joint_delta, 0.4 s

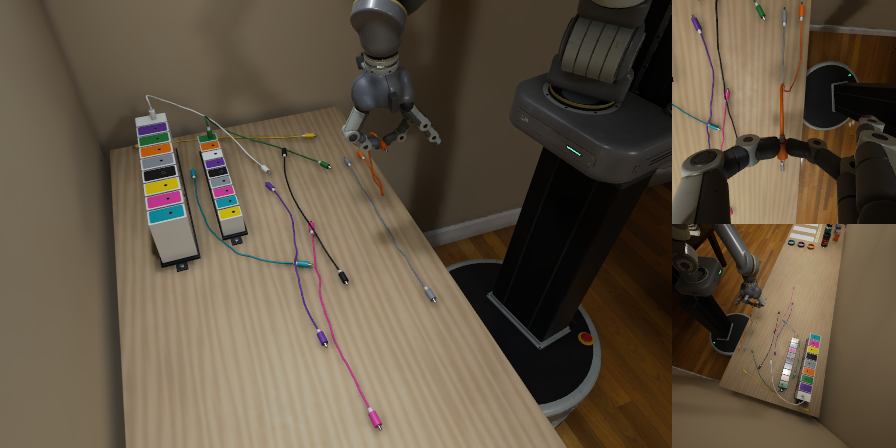R joints -25 21 -48 124 1 57 143, 439 -139 224, -10 -2 -99, -97 21 9, 5, tips 0 -17 157, 30 104 173, 0 11 159, -30 104 173. Torso joints 834. Base. Camera 929 532 813, -35 -62 -70, -87 50 0

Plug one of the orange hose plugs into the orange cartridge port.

R539478456459449475445495t500520487i500504497m500468475r500501500 B500500500
